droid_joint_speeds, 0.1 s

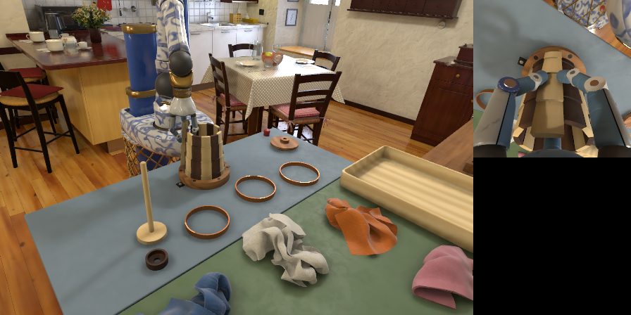R joints 63 -4 42 135 4 46 -112, 332 -101 139, 3 -1 -100, 3 100 -1, 16, tips 0 -16 148, 15 7 147, -13 8 148. Torso joints 482. Base. Camera 1162 -596 598, -65 58 -49, 65 76 4

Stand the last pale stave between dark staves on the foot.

[-0.03, -0.08, -0.16, 0.13, 0.32, -0.18, -0.41, 0.99, 0.000, 0.000, 0.000, 0.000, 0.000, 0.000, 0.000, 0.000, 0.000, 0.000, 0.000, 0.000, 0.00]
